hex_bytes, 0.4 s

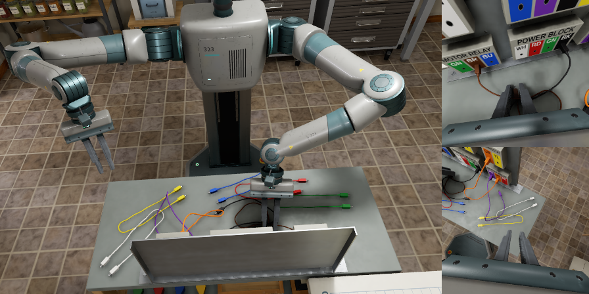R -384 776 587, 12 95 -29, -93 0 -38, 22. L 105 978 470, -4 82 -57, -100 0 7, 22. Base. Camera 1002, -4 77 64, 100 5 0

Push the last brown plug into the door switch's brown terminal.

800800800800800800D497657FB7DB800800800D46800800800
